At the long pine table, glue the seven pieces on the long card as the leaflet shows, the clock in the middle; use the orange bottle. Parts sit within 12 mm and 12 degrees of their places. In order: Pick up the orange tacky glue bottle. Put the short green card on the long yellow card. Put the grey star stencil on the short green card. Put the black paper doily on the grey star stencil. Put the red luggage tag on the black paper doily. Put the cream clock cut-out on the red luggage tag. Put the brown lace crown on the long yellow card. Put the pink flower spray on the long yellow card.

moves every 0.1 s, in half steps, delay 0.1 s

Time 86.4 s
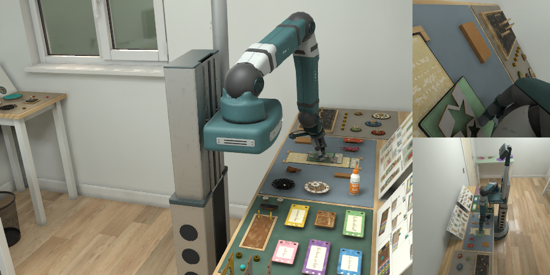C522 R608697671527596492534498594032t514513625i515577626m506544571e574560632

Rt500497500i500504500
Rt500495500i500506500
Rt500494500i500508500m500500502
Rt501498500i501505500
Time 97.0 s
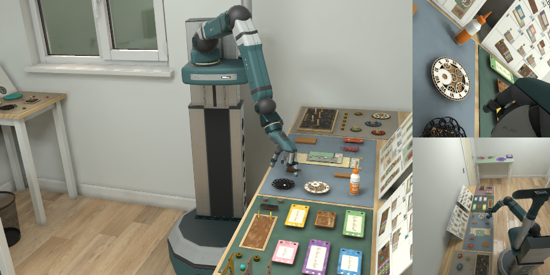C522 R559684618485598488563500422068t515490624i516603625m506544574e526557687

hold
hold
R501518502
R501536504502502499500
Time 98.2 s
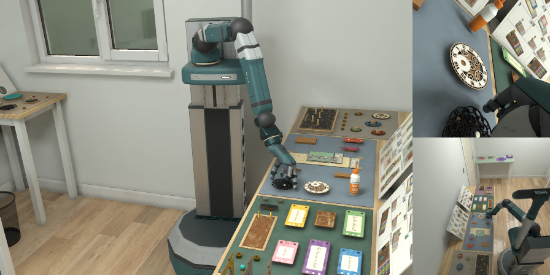C522 R559698619486598487562499422068t515490624i516603625m506544574e528568684

R500500500
hold
Rt500508501i500495501
hold
hold
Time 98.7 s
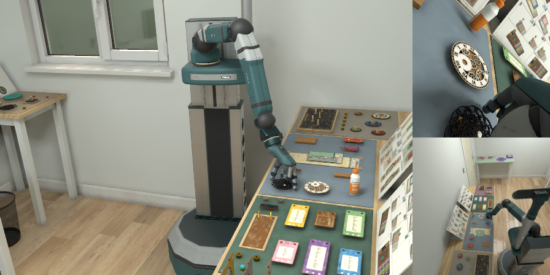C522 R559698618486598487562499422059t516496625i516597626m506544574e528568684

Rt499504500i499501499
Rt500501500i500505499
Rt500502501i500504499m500500498
Ri500502499
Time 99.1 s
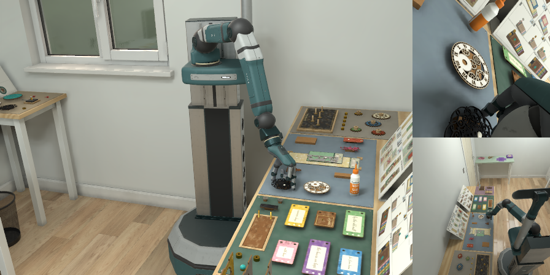C522 R559698618486598487562499422057t515498625i515598626m506544574e528568684

Rt500502500i500501500m500500497
hold
hold
R501482502
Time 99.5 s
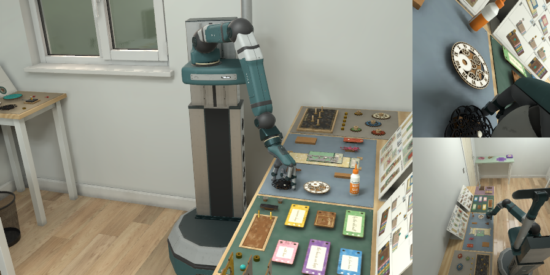C522 R559698618486598487562499422056t515499625i515598626m506544571e528568684

R505466506
R523460525502500496500
R545464549505498493500
R563478565506498492500
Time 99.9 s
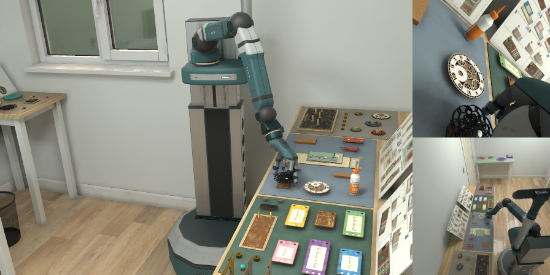C522 R564690624489599488563498422056t515499625i515598626m506544571e530561687

R574492574507498489500
R579500580507496489500
R580502582507496489500
R580500582510496490500
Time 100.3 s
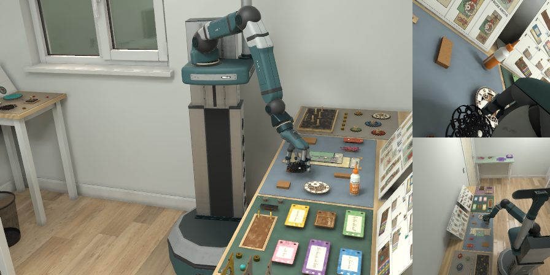C522 R580690640496600493565497424056t515499625i515598626m506544571e539558694

R580500582510496490500
R582500581510496490500
R579500580510496490500
R572500575509496492500
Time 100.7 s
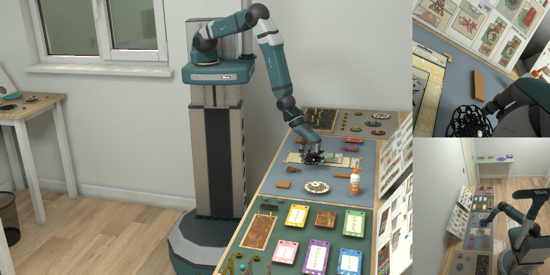C522 R596690656503600500567497425056t515499625i515598626m506544571e548557702

R567502569508496494500
R561504561508496494500
R552506553506496495500
R537516539505498496500
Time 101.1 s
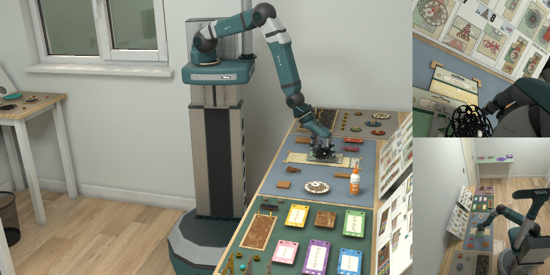C522 R609690669507600505569499427056t515499625i515598626m506544571e554558708

R525528524
R513530513502500499500
R505522506
R501512504
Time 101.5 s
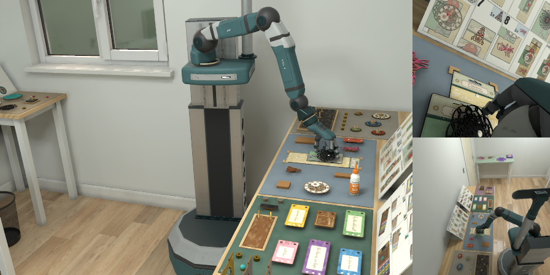C522 R612696672508599507569499428056t515499625i515598626m506544571e557563709

hold
hold
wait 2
Rt500497500i500501499m500500501
Rt500494500i500503499m500500503
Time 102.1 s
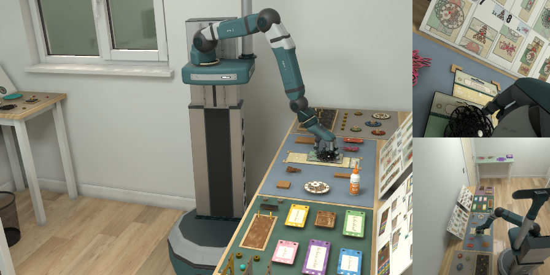C522 R612696673509599507569499428056t515499625i515598626m506544571e557564709

R500500500500500500500t500494500
Rm500500503
hold
hold
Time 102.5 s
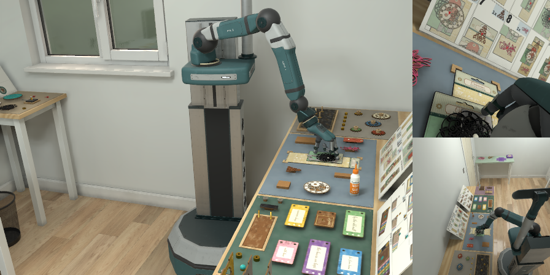C522 R612696673509599507569499428063t515493625i515598626m506543574e557564709

hold
R499492498
R499482498
R500470500
R498462501
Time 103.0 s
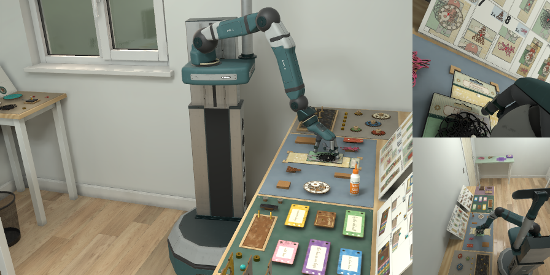C522 R612694672509599507569499428063t515493625i515598626m506543575e557561709

R498468501
R500484500
hold
hold
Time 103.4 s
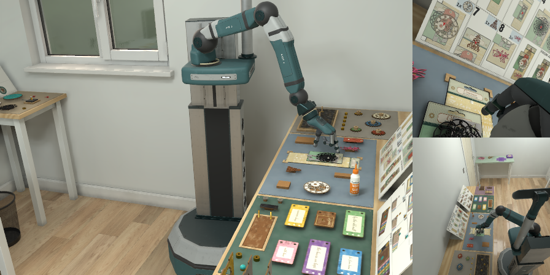C522 R612689673509599507569499428063t515493625i515598626m506543575e556557710

hold
R521496522498492501500t500498499i500505498
R544494544497484503500
R564492562497478503500
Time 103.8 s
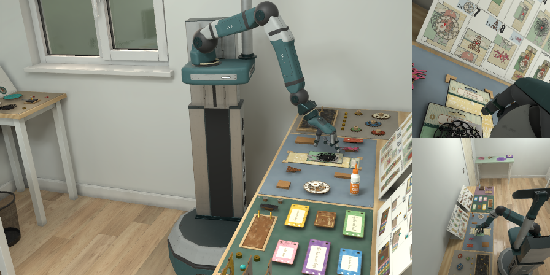C522 R615688675508599507572499430064t515492624i515599626m506543575e558557713

R573492570495474504500i500504499
R576490574495474504500t500499500
R576490577495474504500
R579488577496474501500
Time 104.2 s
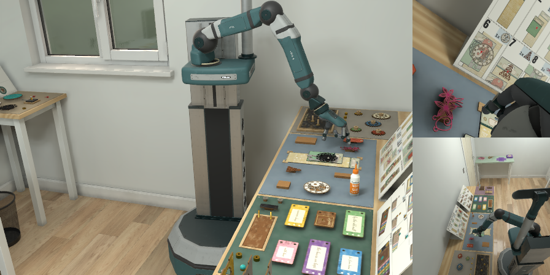C522 R630687689504600505583499445067t515490624i515602625m506543575e564558722

R578488576496474501500
R571490571496476501500
R563492565496480501500
R552492553497484500500
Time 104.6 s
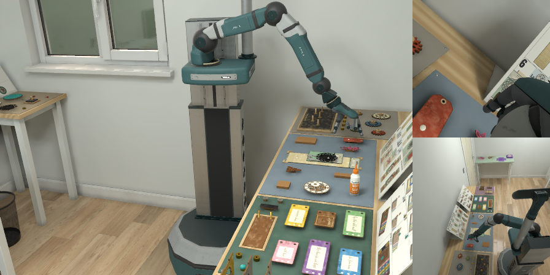C522 R645685704502600502592499460068t515490624i515603625m506543575e569561731

R540494542498488501500
R522496523
R508498509500498500500
hold
